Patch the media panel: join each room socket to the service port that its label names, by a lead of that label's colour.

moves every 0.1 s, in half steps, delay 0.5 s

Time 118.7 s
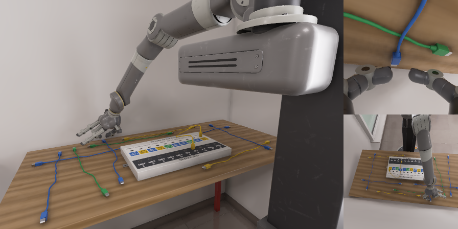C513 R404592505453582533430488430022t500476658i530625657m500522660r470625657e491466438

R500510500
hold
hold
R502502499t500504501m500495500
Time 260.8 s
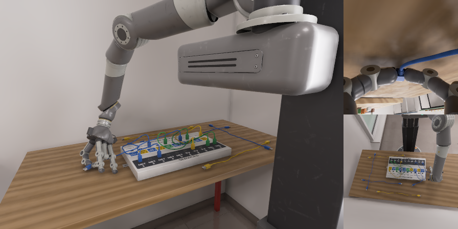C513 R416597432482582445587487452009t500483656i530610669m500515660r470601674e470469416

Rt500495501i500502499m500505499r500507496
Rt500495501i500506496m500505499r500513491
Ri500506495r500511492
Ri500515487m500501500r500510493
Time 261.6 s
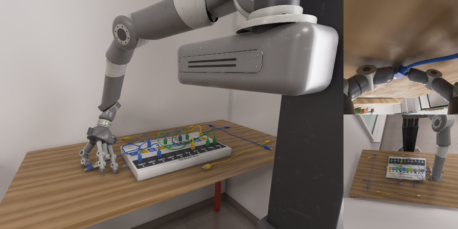C513 R416597432482582445587487452023t500476657i530615666m500522660r470611668e470469416

hold
R500494500
R500486500
R500476500
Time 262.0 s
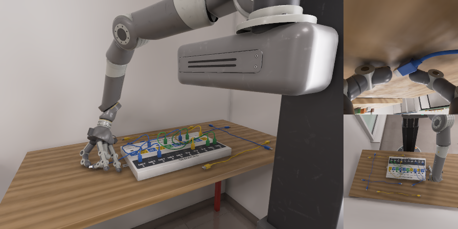C513 R416597432481582446587488452023t500475658i530626655m500522660r470620661e470469416

R502466499
R500464500
R500474500
R500486500
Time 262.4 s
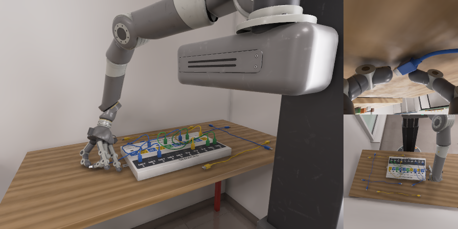C513 R416596432481582446587488452022t500476658i530624657m500522660r470623659e470467416

hold
hold
hold
R500482500
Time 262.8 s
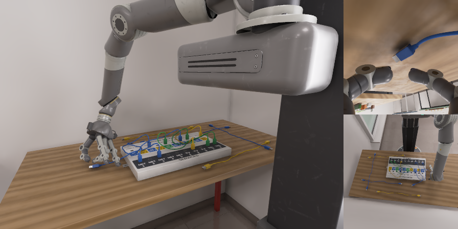C513 R416590432481582446587488452022t500476658i530624658m500522660r470623659e469461415

R504464505503500500500
R512452523506500498500
R523454538505502496500
R526472538499500498500
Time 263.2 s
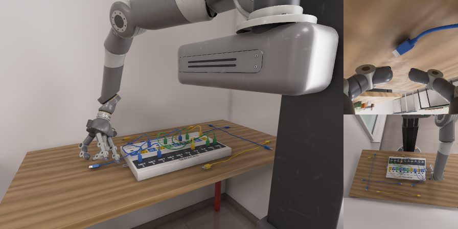C513 R416588432481582446587488452022t500476658i530624658m500522660r470623659e469460415

R523496525494498502500
R514504512495498504500
hold
hold
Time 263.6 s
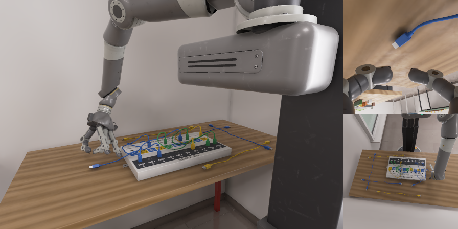C513 R419579437482584448587489451022t500476658i530624658m500522660r470623659e470451414

hold
R500512493496522498500
R501524484495542496500
R503528483495548496500
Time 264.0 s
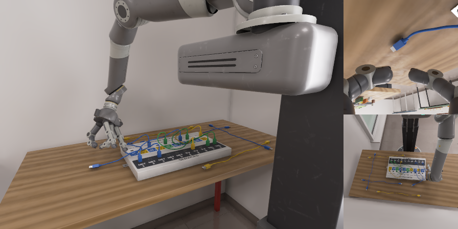C513 R422579440481582446587489452022t500476658i530624658m500522660r470623659e472452418

R501524484495548496500
R501526484495544496500
R500526487496538495500
R500526490498530497500
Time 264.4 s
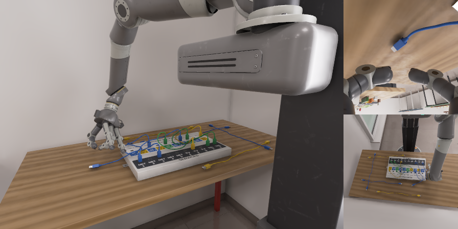C513 R422582438474581448579486440022t500476658i530624658m500522660r470623659e472451418

R500526490498524497500
R502526493499516498500
R500524497500510500500
R500524497
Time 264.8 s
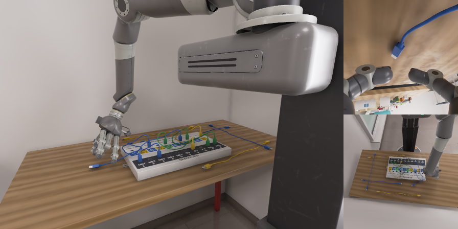C513 R421588435459580457552481416022t500476658i530624658m500522660r470623659e472449418

R499522498
R500520500
R501516502
hold
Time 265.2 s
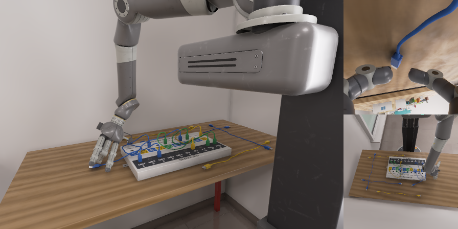C513 R421594434455580461542480411022t500476658i530624658m500522660r470623659e472451418

R502504499
hold
Rt500499501
Rt500503501m500496500
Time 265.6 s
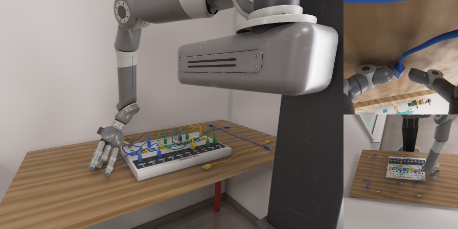C513 R421597434455580461542480411021t500477657i530624658m500522660r470623659e472455418

R499504498t500504501m500495500
R496504498497500500500m500495500
Rt500503501m500495500
Rt500503500m500495500
Rt500501499m500495497r500501499
Rt500507495i500497502m500484490r500498501
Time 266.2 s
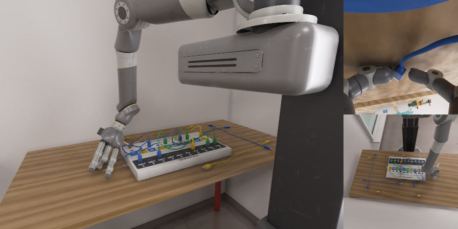C513 R421597434455581461542481411017t500479657i530624658m500519660r470623659e472455418

Rt500513492i500493506m500475483r500495504
Rt500516491i500491508m500473482r500492506
R499502498t500516491i500492506m500472481r500493505
Rt500515493i500494505r500496503
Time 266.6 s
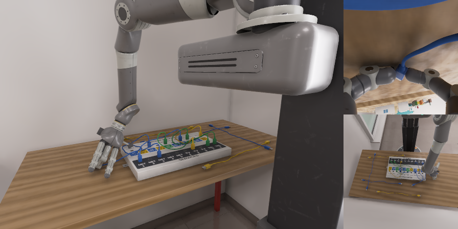C513 R420597434455580461542480411012t500481658i530624658m500516661r470623659e472455419

Ri500494504r500499501
Ri500495503
hold
R500498500
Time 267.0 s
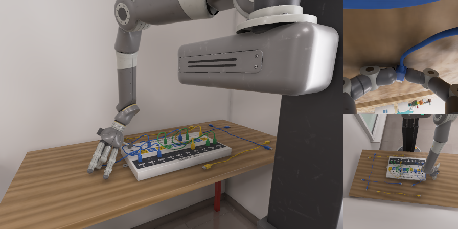C513 R420598434455580461542480411009t500483655i530615665m500515660r470612667e472455418

R500484500
R503462500500502500500
R507426502495514496500t500513493m500474482r500499501
R515402504490528493500t500510496i500504497m500478486r500497502
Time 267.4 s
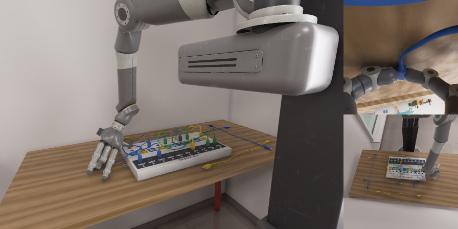C513 R420598434455580460542480411008t500483656i530605672m500515660r470609670e472456418

R526404505483542487500t500506498i500504498m500483490r500496502
R535424507478552484500t500507497i500505497m500482489r500499501
R539446509476558485500t500510495i500506496m500479486r500501499
R542460506476558485500t500511494i500505496m500477484e524446499
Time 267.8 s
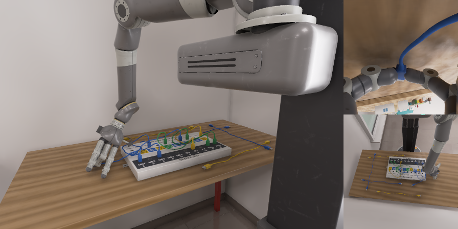C513 R421592434455580461540479411008t500484656i530601674m500515660r470609670e473447418

R544470505476558485500t500513493i500505497m500474482r500505497e523456501
R541478505476558488500t500515492m500472480e525462507
R542484503476558488500
R542488503476558491500
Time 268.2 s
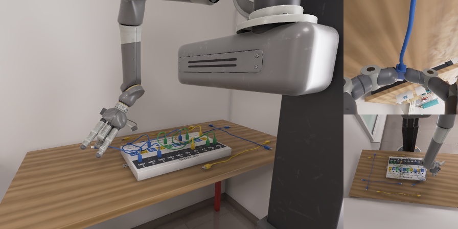C513 R428572436449580468499463407009t500483656i530603674m500515660r470603674e478428417

R541490502477558492500
R541492502477558492500
R539494499475558493500
R539496499476558495500e523484511
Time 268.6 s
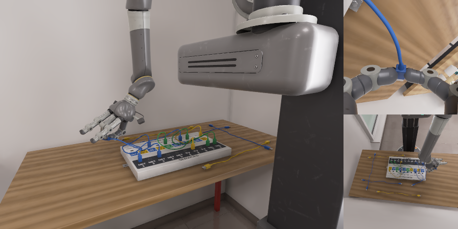C513 R437567437445581478455449426008t500483656i530606671m500515660r470607671e484418418

R540498500478560497500e522486509
R539500499477560499500e522490513
R536500498476558501500e522494516
R536502498477558502500
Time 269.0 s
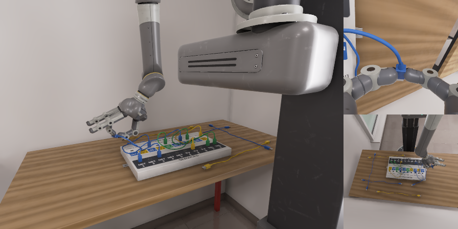C513 R446565437442581489427442464008t500483656i530607671m500515660r470607671e490413421

R535502497476560505500
R534504495478560507500
R532506496479558508500
R532506496478558511500
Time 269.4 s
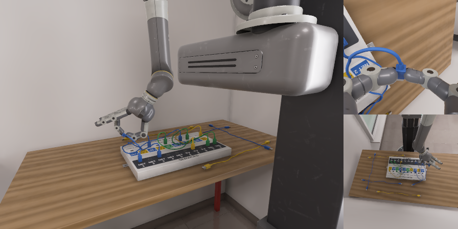C513 R453565438441581500419441505008t500483656i530607671m500515660r470607671e495411424

R529506496478560514500e520522530
R528508497479558515500
R525512494480556517500t500514493m500472479
R525512494480558520500
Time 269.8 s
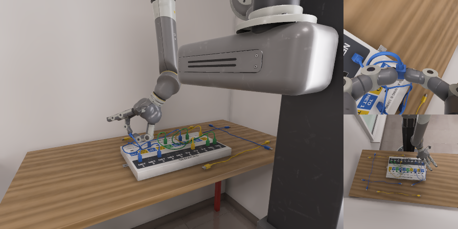C513 R461565437441579513435443550008t500483656i530607671m500515660r470607671e500412429

R524514495481558524500
R522516493482556526500
R519520496482554526500e548580552
R516524495483552527500e551592549
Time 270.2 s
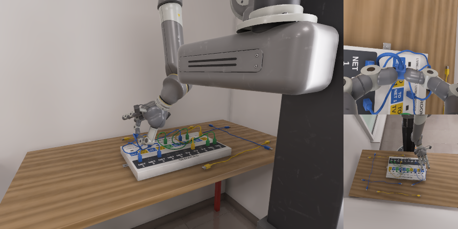C513 R467567437442577527471449581008t500483656i530607671m500515660r470608671e506418437

R511526494486546528500e556600546
R509528496487540527500e553602535
R505524496491528519500e542578523
R500516497496516511500e526552511
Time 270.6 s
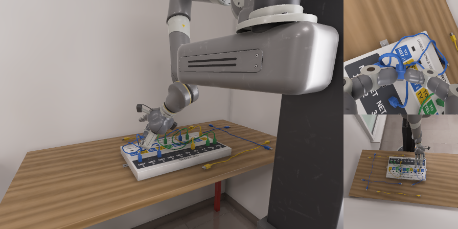C513 R472570436444572541517461591008t500483656i530607671m500515660r470608671e516432449

R500508500498508507500t500513494m500473480e514526505
Rt500509496i500499501m500478484r500498501
Rt500506498i500497502m500483488r500497502
Rt500504499i500499501m500485490r500499501
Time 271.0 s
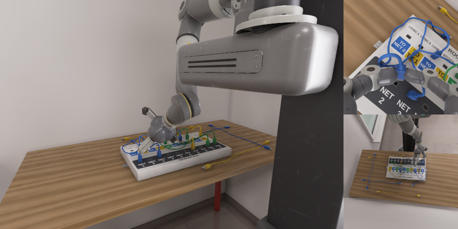C513 R475576435447566553555479581008t500483656i530607671m500515660r470608671e527452456

Ri500506495r500506495
Rt500505498r500507495
Ri500506496
Ri500507495
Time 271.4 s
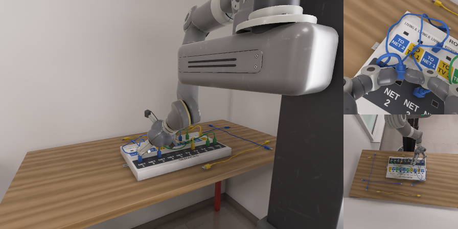C513 R475577435447565554558482579008t500483657i530606671m500515660r470606672e528455457

Rr500506495
Ri500506495r500506495
Ri500506495
hold
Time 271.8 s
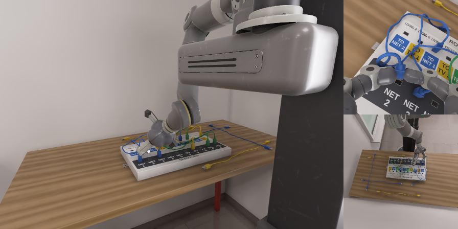C513 R475577435447565554558482579009t500482657i530607671m500514660r470608670e528455457

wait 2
R503502498490540507500
R506506498481574514500e554594512
R506514498483556510500
R504520499494522505500
R504520502
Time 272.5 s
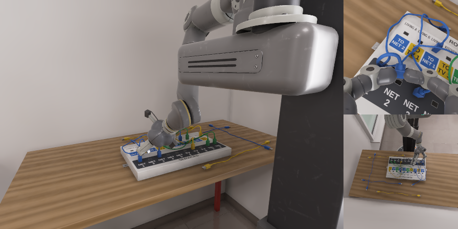C513 R475577435447565554558482579009t500482657i530610669m500514660r470609670e528455457

R505520504
R502516503
R500514503
R498512504
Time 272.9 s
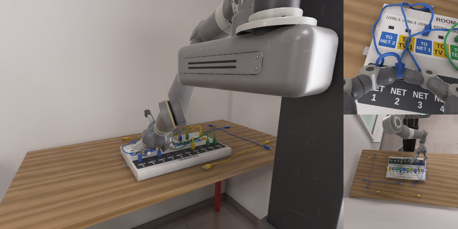C513 R476580435464568564584493554007t500481659i530610669m500511658r470609670e535469458

hold
hold
hold
R498510504
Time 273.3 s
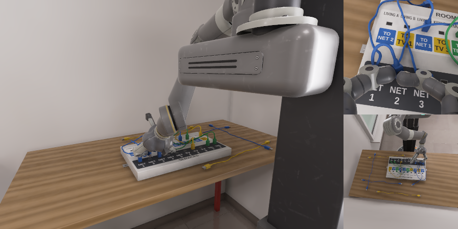C513 R477582435464568564584494554000t500481659i530610669m500502650r470609670e535472458

R499514506
R498512504
R497510502
R496510501
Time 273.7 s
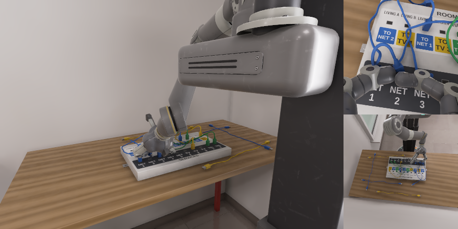C513 R477583435464568564584494554000t500481659i530610669m500502649r470609670e535472458

R497510502
R498510504497502502500
R499510506492502506500r500507495
R502510509487500510500
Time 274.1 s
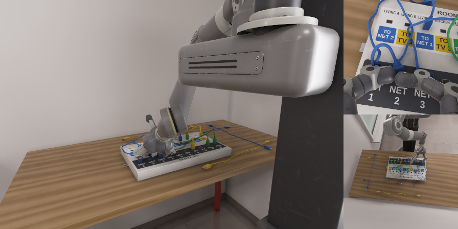C513 R477584435463567564584494554000t500482659i530610669m500502649r470609670e535473458

R504510512484502515500r500506495
R506512511486502515500r500506495
Rr500506495
hold
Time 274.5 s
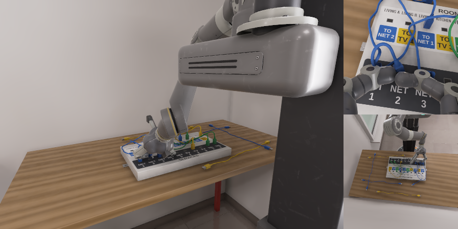C513 R477584435462569562584498555000t500482659i530610669m500502649r470611668e536472458

hold
R504506502t500499498i500509493m500517511r500510492
R503496498t500493500m500525513r500511491
R504488492t500493499i500508494m500529513r500512489
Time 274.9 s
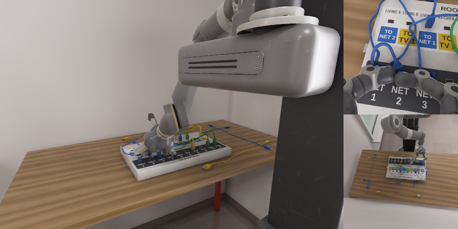C513 R476583435460570559584501555000t500482659i530610669m500502649r470613667e538467459

R509478488t500494499i500507495m500524508
R514466485t500498499m500519505r500506495
R515458484t500500499i500505496r500503497
R510456487t500501500i500507494m500505501r500504496
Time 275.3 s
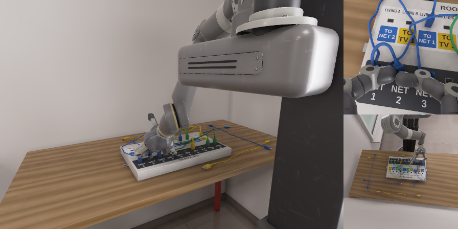C513 R477583435459571558584504554012t500479659i530614666m500515658r470620661e538467459

R506462491m500491497r500501499
R504478495m500487496
R502492499m500488496
hold
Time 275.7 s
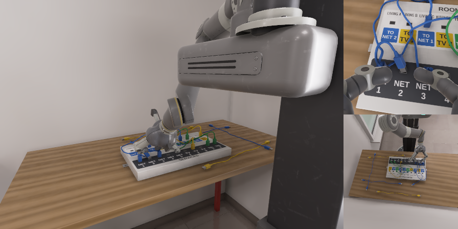C513 R479576432458570557584507554036t500475657i530619662m500534664r470624658e543464460

hold
R492506506497506490500t500497500r500499501
R484510509495512476500t500499500
R480510510494514472500
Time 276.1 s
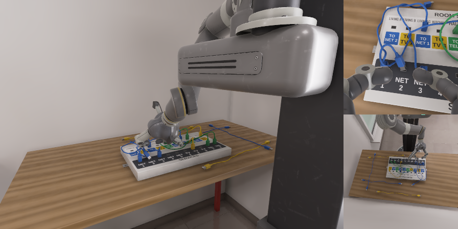C513 R480571430457570557584507554025t500476658i530625657m500525661r470625656e544461460

R480510510495514474500
R483510510495514474500
R483512510493514473500
R482512509493514473500
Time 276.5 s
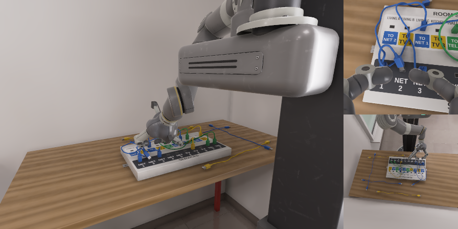C513 R479572432466574558587501550024t500475658i530625657m500522660r470625657e540459459

R482510509495514474500e450498487
R481510511495514474500
R483512510494514475500
R489508506496508485500
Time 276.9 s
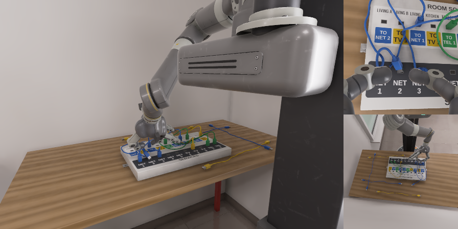C513 R475575434490582556590483540024t500475658i530625657m500522660r470624657e529456457

hold
Rt500497502
hold
Rt500496502
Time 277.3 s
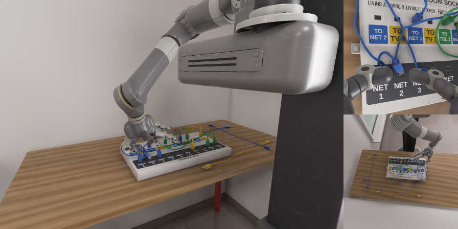C513 R472577436510584554589469532022t500477657i530625657m500522660r470624657e518456454

R498506504496496495500
R497512510490490490500t500496503
R495516514485486486500t500495503
R495520514484484485500e524520509
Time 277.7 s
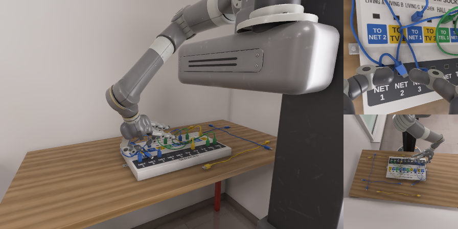C513 R471577436512584553589467532022t500477657i530625657m500522660r470624657e517456453

R495522516484482485500t500494504
R496524518484482485500
R497526520484484485500t500492506
R496526518484484485500
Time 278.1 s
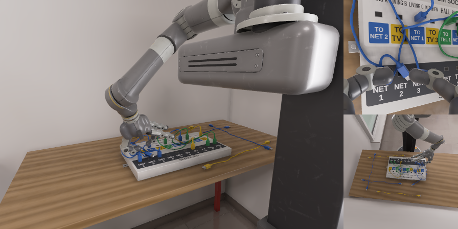C513 R471578437514587548584464540022t500477656i530625657m500522660r470624657e519456454

R498516511489486488500
R501506504
Rt500499501
Rt500499500
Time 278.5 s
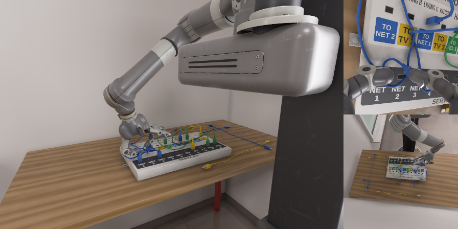C513 R469582440519590538574461555024t500475658i530625657m500522660r470624657e523460456

Rt500501500
R500496500t500503498m500498499e507502502
R500486497t500506496i500497502m500494497r500497503
R501476494t500508496i500493506m500490496r500493506
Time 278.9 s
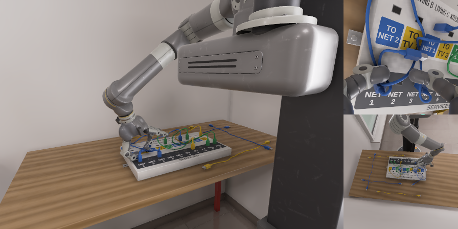C513 R469584441521591535568461562027t500472660i530625657m500522660r470624657e523462456

R500466497t500508496i500492506m500491496r500493506
R498464501499496498500t500505498i500492506m500495498r500492506
R496466501500492497500t500498501i500506495m500508503r500506495e506480501
R487466500500480493500t500496502m500509504
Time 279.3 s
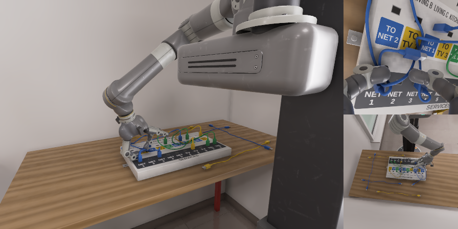C513 R469583441521591535569461561024t500474659i530624658m500521659r470624658e524461456

R477464499495464484500
R481476501495472484500
R493492500
hold
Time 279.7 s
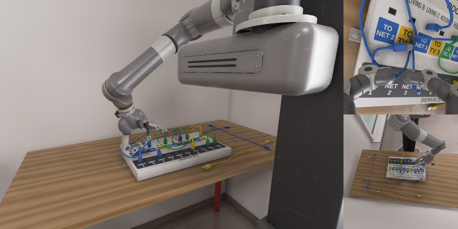C513 R468575440520591536565460565014t500479656i530620661m500516658r470620661e525456456

hold
R498498501500498500500
R497496502500494497500
R489492506496482488500
